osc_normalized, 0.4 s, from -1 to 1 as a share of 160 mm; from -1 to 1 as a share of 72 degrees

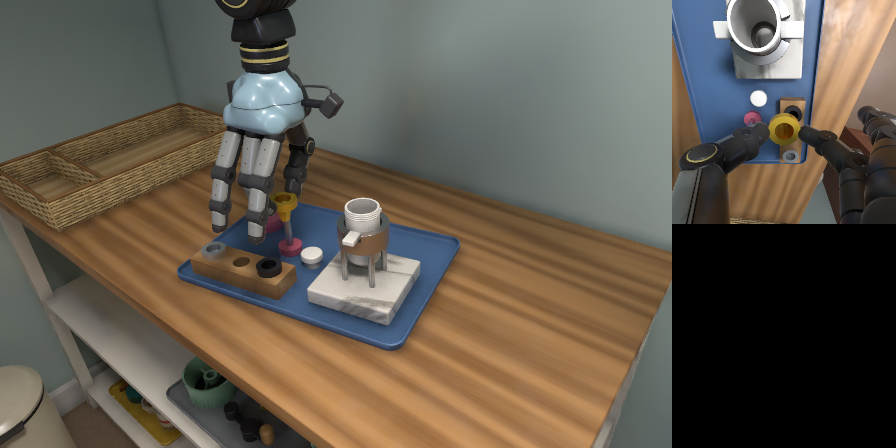R 790 -49 164, 1 2 -100, -21 98 2, 33, tips 0 -29 176, 30 95 176, 0 27 177, -30 95 176. Base. Camera 286 356 504, 60 -61 -53, -74 -67 -6

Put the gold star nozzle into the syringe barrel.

[-0.449, -0.240, 0.308, 0.001, -0.002, 0.001, 0.77, 0.000, 0.028, -0.007, 0.000, 0.000, 0.000, 0.000, -0.034, -0.014, 0.000, 0.000, 0.000, 0.000, 0.000, 0.000]
